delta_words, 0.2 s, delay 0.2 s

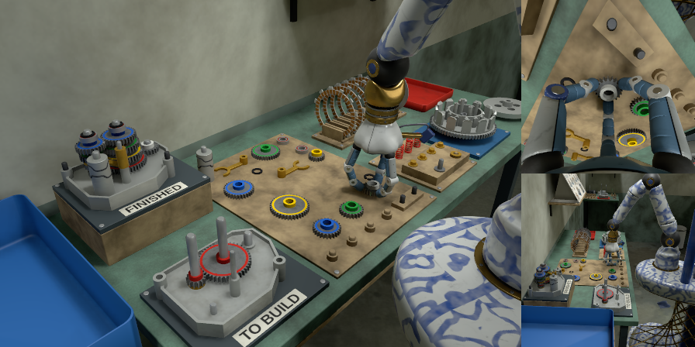R 215 505 788, -1 100 1, -59 0 -81, 33, tips 0 -24 146, 22 13 146, -21 12 146. Base. Camera 528, -1 51 86, 100 3 0

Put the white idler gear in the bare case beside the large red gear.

R left 56 up 32 near 40 tipaway 0 close 15t500515494i483490492m518489491 B500500500
